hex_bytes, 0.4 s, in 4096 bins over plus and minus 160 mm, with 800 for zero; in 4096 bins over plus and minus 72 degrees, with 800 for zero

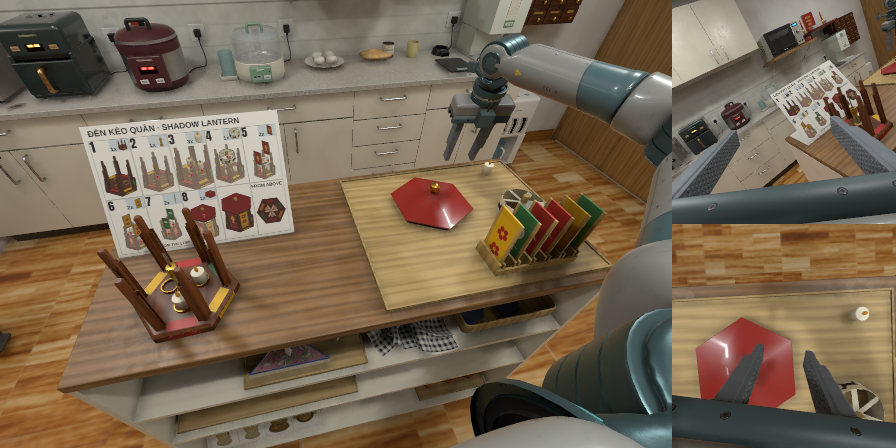R 332 446 716, 0 98 20, 100 0 0, 56. L -610 288 64, 24 7 97, 92 32 -25, 128. Base. Head -28 45. Camera 581, 0 70 71, 100 0 0

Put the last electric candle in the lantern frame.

A2EBFC9537F083283290B800800800800800800000800800800800800
